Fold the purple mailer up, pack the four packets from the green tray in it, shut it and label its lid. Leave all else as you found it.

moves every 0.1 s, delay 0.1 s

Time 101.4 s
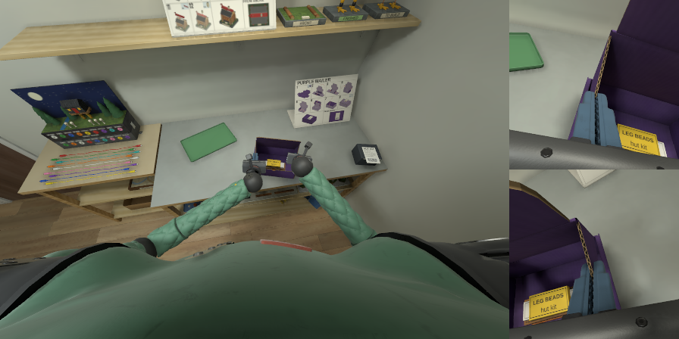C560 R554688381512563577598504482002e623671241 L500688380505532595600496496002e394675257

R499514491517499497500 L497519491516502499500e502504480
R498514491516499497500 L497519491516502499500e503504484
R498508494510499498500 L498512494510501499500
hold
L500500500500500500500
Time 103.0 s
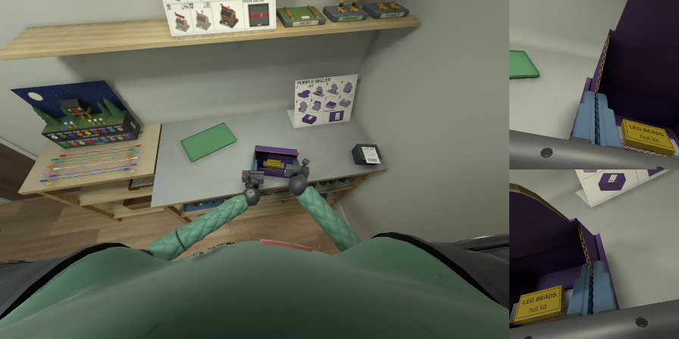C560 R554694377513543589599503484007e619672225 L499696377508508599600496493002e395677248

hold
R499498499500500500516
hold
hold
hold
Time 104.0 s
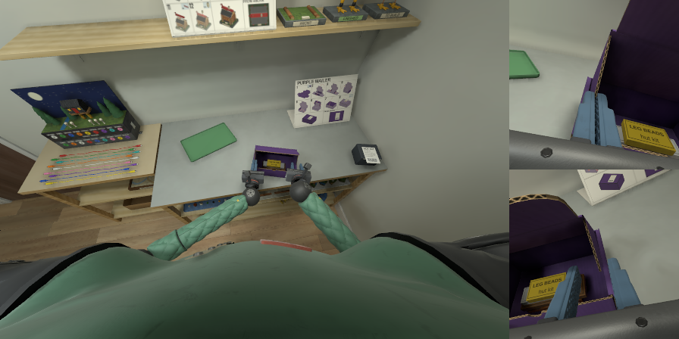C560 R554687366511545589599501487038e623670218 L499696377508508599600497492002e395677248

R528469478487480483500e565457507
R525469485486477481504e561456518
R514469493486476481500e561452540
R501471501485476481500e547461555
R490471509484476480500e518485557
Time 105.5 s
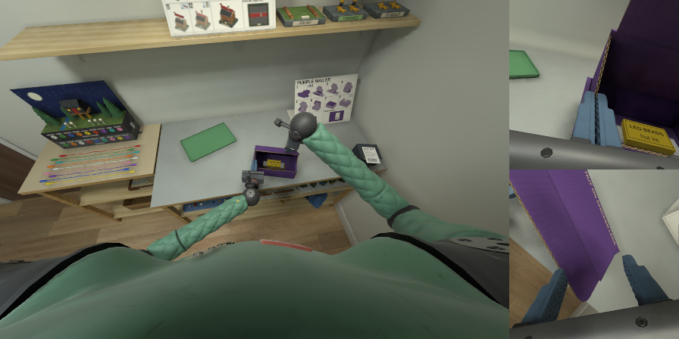C560 R536656376499592538526463589075e634653285 L499696377508508599600497493002e394677247

R460506523494490492500
R472510509496493495500
R485516493497497498500
R494519484497499500500
R498520485495500500500
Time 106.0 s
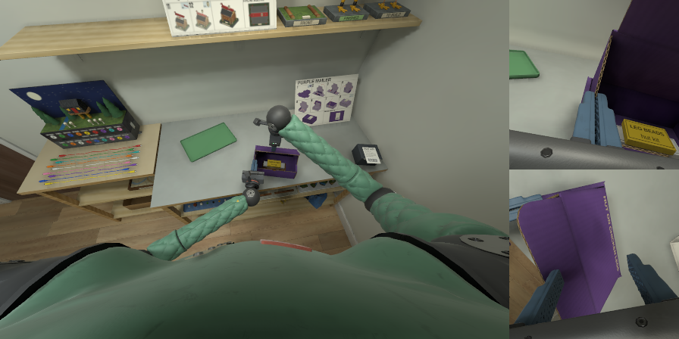C560 R522662381504595530511470595076e620654301 L500696376508508599600497492002e395677246

R499522488494500501500
R498525492493500501500
R499526495494500501500
R499526498495500501500
R500526501497500500500
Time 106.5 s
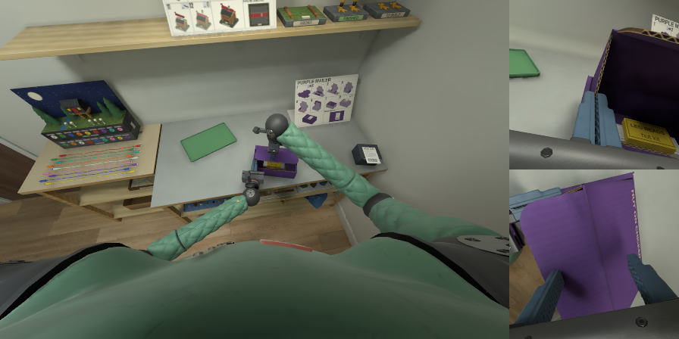C560 R521674377503598519511481597076e618657297 L499696377508509599600497492002e395677247

R501525504500500500500
R502521510507500499500
R502517513512500498500
R502510510510500498500
R501504503504500500500
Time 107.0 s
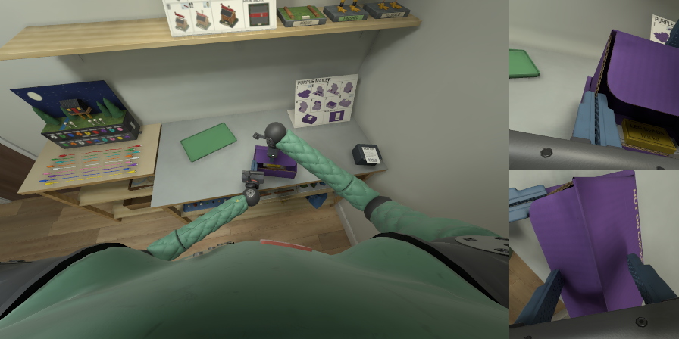C560 R522685381504596526511474596076e619658295 L499696377508509599600497493002e395677247

R500497496498500501500
R499493491494500501500
R498490490492500500500
R498490492493501500500
R499493496496501501500
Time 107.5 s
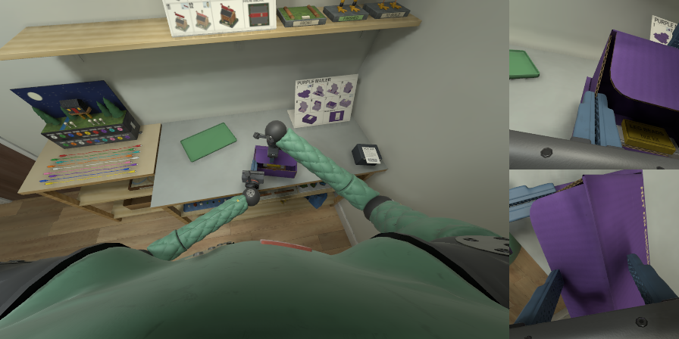C560 R522683378503598518510482598076e619658295 L499696377508509599600497493002e395677247

hold
R500498499500500500500
hold
hold
hold
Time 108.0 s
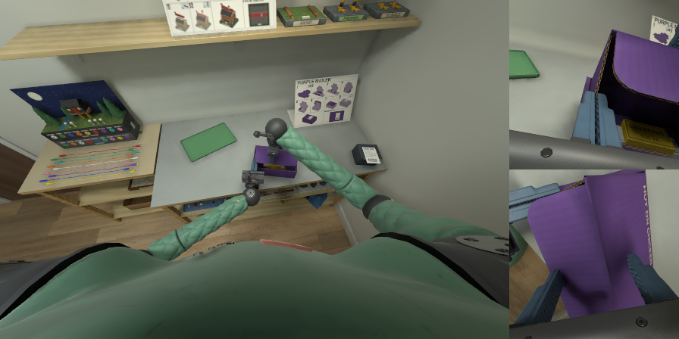C560 R522681378502599516511484598076e618658296 L499696377508509599600497492002e395677247

hold
L499498498
hold
hold
L499499499500500500514
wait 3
L500498499500500499517
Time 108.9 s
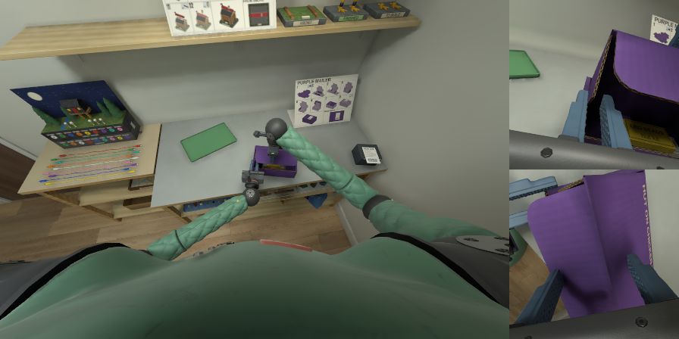C560 R522681378502599516511484598076e618658296 L499696376508509599600497492016e395677247

hold
hold
L498498489
L497497475500500500503
L488495472498503503500
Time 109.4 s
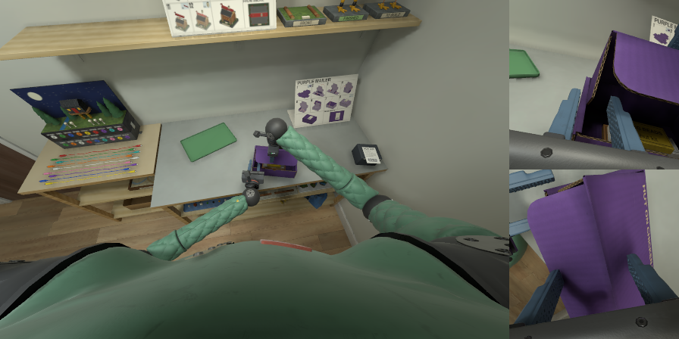C560 R522681378502599516511484598076e618658296 L499695375508509599600496492033e394677245

L476492480496509507506e456481500
L464491495492515511500e441472506
L456491508489519514500e440468508
L459491518488520516509e443464520
L473493524489520515500e452462541
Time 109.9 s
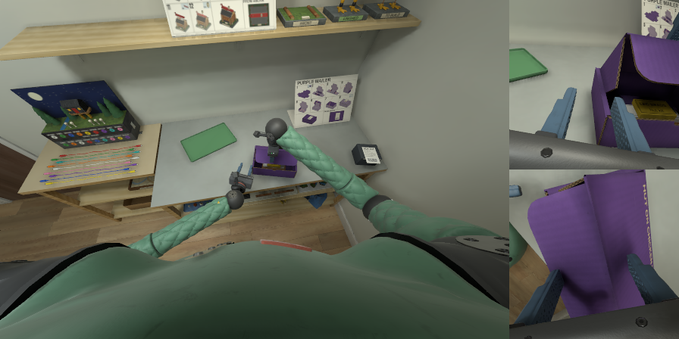C560 R522681378502599516511484598076e618658296 L486693369524522595596508474042e372667242

L486495528489520514512e461459557
L496498532489519514500e472460567
L505500535489518514500e485463572
L512502536489518514512e497467572
R501499498 L514500538489518514500e505467573
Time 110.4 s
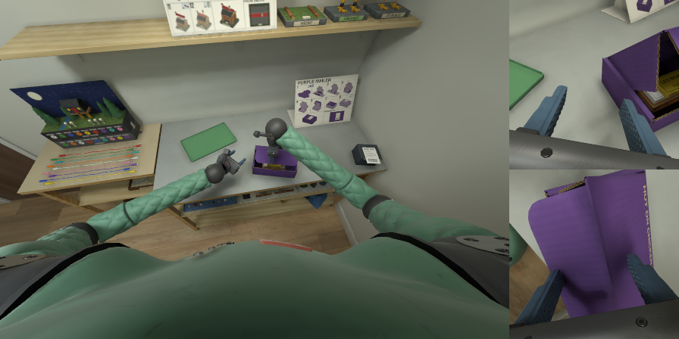C560 R522681378502599516511484598076e619658296 L479692383544548576577522441063e355648267

L513500538489519515500e512468570
L513500540488520515512e520473567
L513501543487521516500e533481562
L515501548486523518512e549490562
L520503546485525519500e559487566
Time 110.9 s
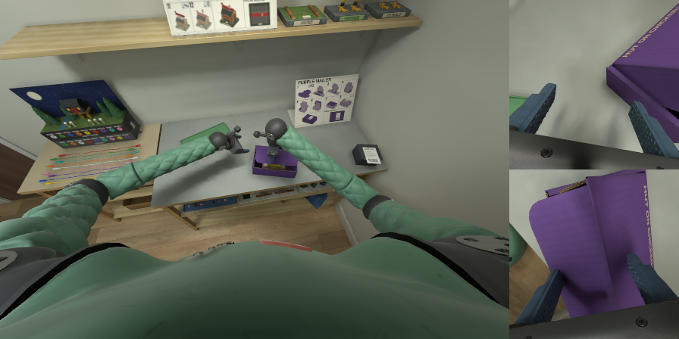C560 R522681377502599516511484598076e619658295 L485693405549573547546524415087e361634300

L524506540485525519504e564479568
L534507532488520515500
L544513523492514511503
L552519514494510509500
L554520509495509508504
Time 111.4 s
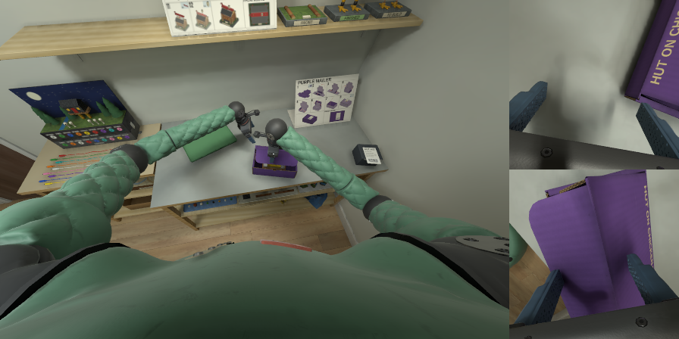C561 R522682376502599516511484598076e618658294 L499698424537592511505509401106e391627328

L554521505495509507500
L550521503496508507500
L537515496497506505500
L517508488e524500503
L503504483
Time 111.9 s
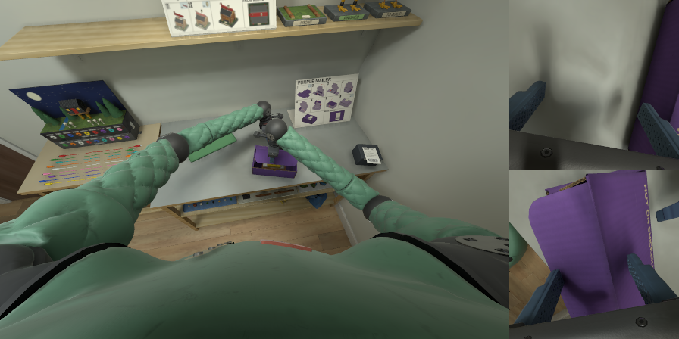C561 R521682376502599516511484598076e617658294 L524708428526596497489500401110e424626339

L501502481
L500501487
hold
L502500497
hold
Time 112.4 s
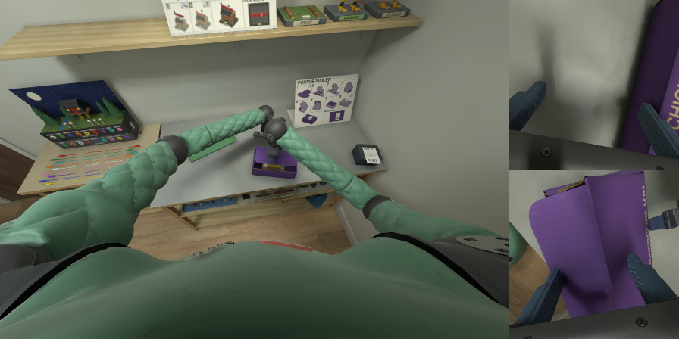C560 R521681376502599516511484598076e618658294 L526710422526597497489500401109e422627339

hold
hold
R500506499501499499491 L500500498
R500513499504498499485
R501515501510499499500
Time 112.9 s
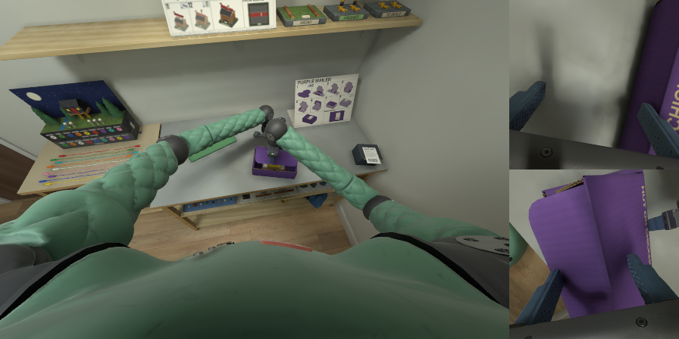C560 R521682376502599516511484598076e618658294 L526710422526597497489500401110e422627339

R501512502516500498479e507504486
R500512502519500498500
R499513500518500498476
R499514499514500498500
R499515497510500498500
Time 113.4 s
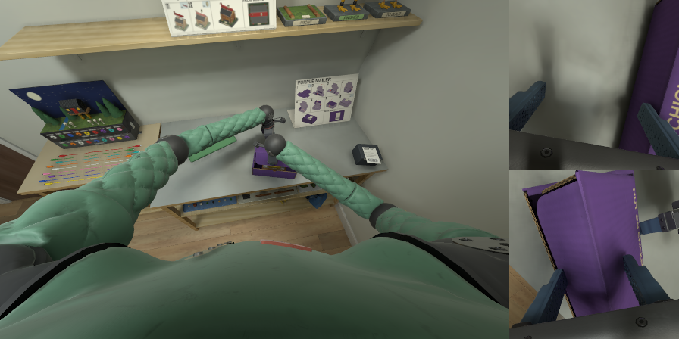C560 R522689377504592540509460591058e623659286 L526710422526597497489500401110e422627339

R499517495504500499500
R498518493498500500507
R498516492490500501500
R498512491484500502518
R498508490481500502500
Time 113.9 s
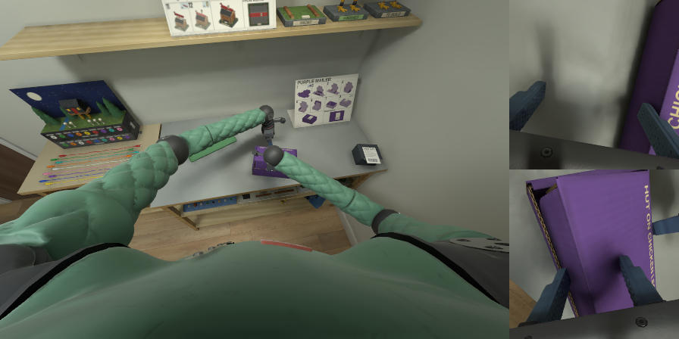C560 R521698375505591542509458590061e623661282 L526710423526597497489500401110e422628339

R498505488481500502514
R498506487482500502500
R498507488483500502503
R498509490488500501500
R499510494493500501500
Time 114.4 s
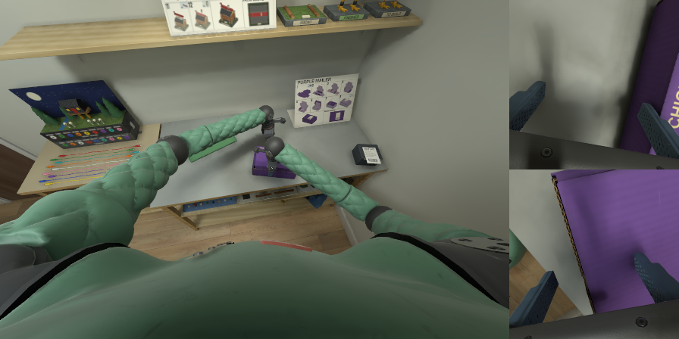C560 R521702369502599512510488599090e619662285 L526710422526597497489500401110e422628338

R499507496
R499502497498500500500
hold
hold
hold
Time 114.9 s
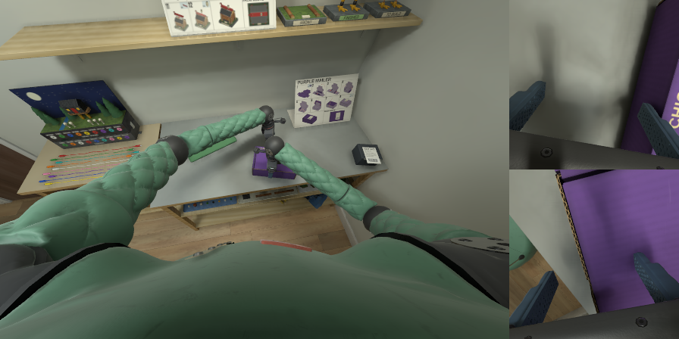C560 R521705368501600506510494599090e618662285 L526710422526596497489500401110e422628338

hold
hold
L499498499
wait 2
R500482499
R504465499501500500500 L499495500
R519463501505500499500 L497481502
R536473502508499499500 L495466505
R548479503510499499500 L494457506500499500500
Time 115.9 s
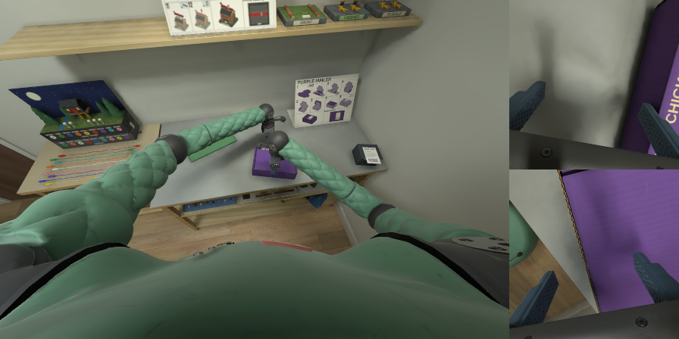C561 R527693368502600510510490599090e622660286 L526706423526596497489500401110e421627338

R551484502511500499500 L495458503500499500474
R552486502512500499500 L494467493e491488506
R552486503512499499500 L494478482500500500460
R552488502512499499500 L494484474500500500460
R552491501512500499493e540473470 L496487470500500500460
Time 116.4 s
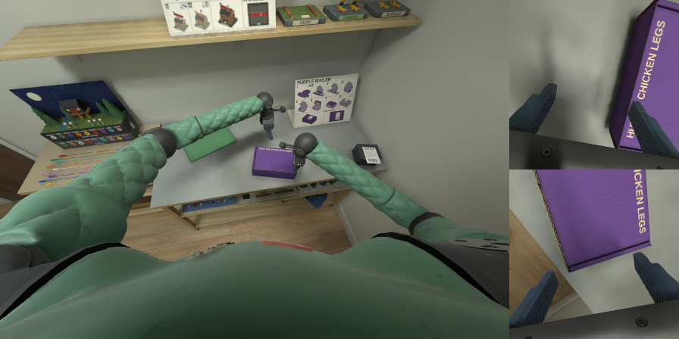C560 R553686371502595530508470595090e645647275 L523689420526597498490500400075e412621341

R555496500512500498500e539471467 L496489469500500500461
R560501498513499498486 L496489468499500500460
R562505497514499499500 L496489468499500500472
R563507496514500499492 L496490470
R560508496513500499500 L497494481
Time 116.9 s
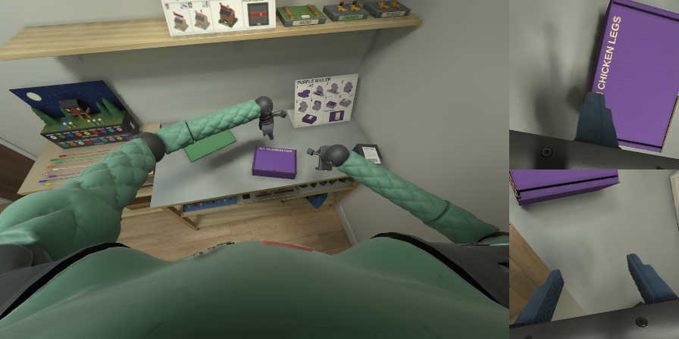C560 R584686371503586551507449586068e669628256 L522684404526597498490500400000e402622337

R559508497513499498493 L498497493
R560508497513499498500
R560508496513500499493
R562508495514500499500
R561507495514499498493e508482471
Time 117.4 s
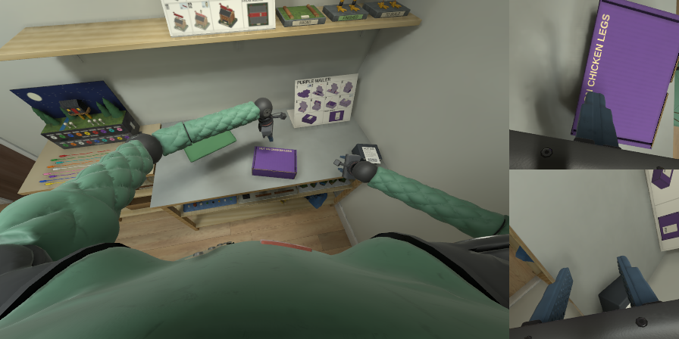C560 R615691371504572569505431572054e683606240 L521683402526597497490500400000e399623336

R561507494514499498500e501495468
R561507495514500499493e494509463
R560507495513500499500e486524458
R561507495513500499493e476539454
R561507495514500498500e466551453
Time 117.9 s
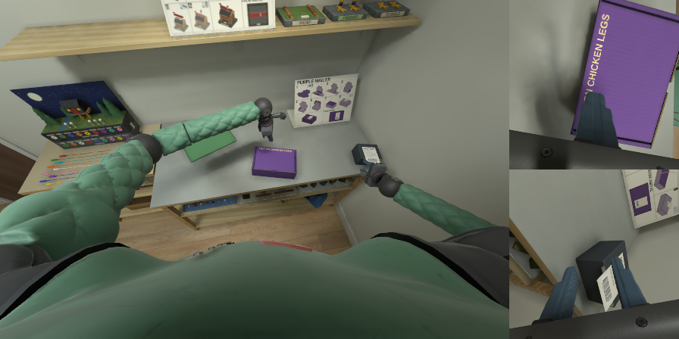C560 R647695370503554584503416553033e684603221 L521683402526597497490500400000e399623337

R557506494513500498500
R535504495508501499500
hold
hold
hold
